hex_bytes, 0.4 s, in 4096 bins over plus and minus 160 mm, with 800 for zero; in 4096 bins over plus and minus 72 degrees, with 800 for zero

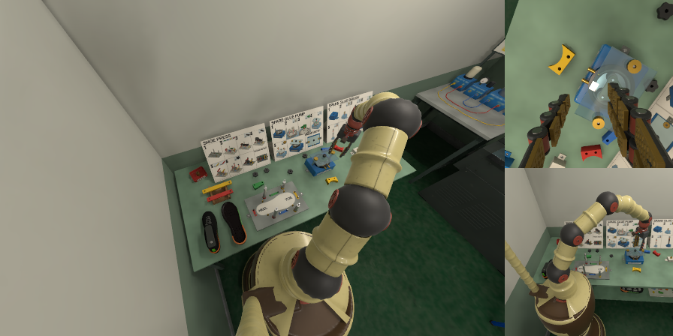R 497 777 625, 1 100 -1, -80 1 60, 50. Base. Camera 1014, 0 83 55, 100 0 0

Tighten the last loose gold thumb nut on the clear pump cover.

done
